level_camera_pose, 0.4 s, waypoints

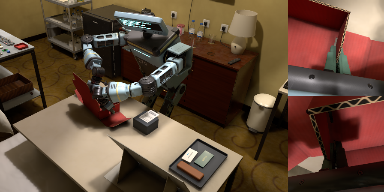R -360 1083 1567, -31 91 -28, 67 0 -74, 4. L -185 1080 1418, 35 88 31, 66 0 -75, 4. Base. Camera 1109, 1 56 83, 100 -3 0
R410771642469591472567500426004 L454770605535588531566500425004 B500500500

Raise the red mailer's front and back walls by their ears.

R410771642470591472568500426019 L455774606536588532566501425005
